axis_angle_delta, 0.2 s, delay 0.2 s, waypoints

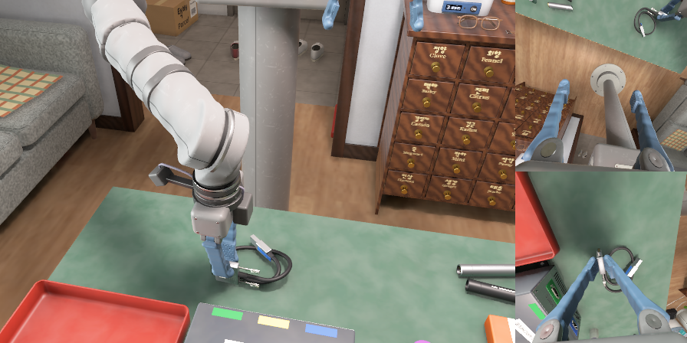R 628 9 48, -7 1 -100, -99 11 7, 10. L 361 206 350, 0 0 -100, 10 -100 0, 124. Camera 1109 127 621, -78 -11 -62, -14 99 0

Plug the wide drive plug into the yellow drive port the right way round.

right position: -0.2 0.0 1.8; rotation: 0.00 -0.02 1.00 9.5; gripper: 0.0
left position: 0.0 0.0 0.0
